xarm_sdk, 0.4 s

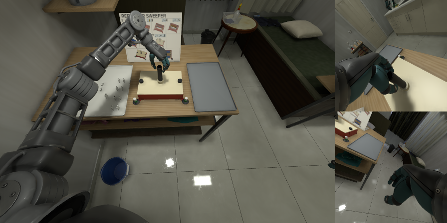R 451 -408 1076, 0 0 -100, 95 30 0, 36, tips 15 21 124, 24 72 126, 6 72 125, -10 41 66. L 647 325 1005, 2 0 -100, -14 99 -1, 38, tips 15 -20 124, 24 -73 125, 6 -74 125, -10 -40 65. Base. Head 29 61. Camera 217 32 1443, 42 23 -88, 49 -87 0
right.set_servo_cartesian([451.0, -408.4, 1076.3, 179.9, -0.2, 107.5])
right.set_gripper_position(318)
right.move_thumb(15.1, 21.5, 124.1)
right.move_index(24.0, 72.4, 125.7)
right.move_middle(5.9, 72.3, 125.3)
right.move_ring(-9.9, 40.6, 65.6)
left.set_servo_cartesian([646.8, 324.9, 1004.9, -179.6, 0.9, -171.8])
left.set_gripper_position(339)
left.move_thumb(15.5, -20.5, 123.9)
left.move_index(23.6, -73.5, 125.2)
left.move_middle(6.2, -73.9, 124.7)
left.move_ring(-9.8, -40.4, 65.2)
base.move(0.0, 0.0, 0.0)
head.move(29.2, 61.4)

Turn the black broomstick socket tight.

right.set_servo_cartesian([450.9, -408.2, 1076.2, 179.9, -0.2, 107.5])
right.set_gripper_position(321)
right.move_thumb(14.7, 20.7, 124.3)
right.move_index(24.0, 72.3, 125.7)
right.move_middle(6.0, 72.8, 125.4)
right.move_ring(-9.9, 40.5, 65.1)
left.set_servo_cartesian([641.6, 326.6, 1033.8, -179.6, 0.9, -170.1])
left.set_gripper_position(464)
left.move_thumb(15.5, -11.5, 123.9)
left.move_index(23.6, -82.5, 125.2)
left.move_middle(6.2, -81.9, 124.7)
left.move_ring(-9.8, -40.1, 66.4)
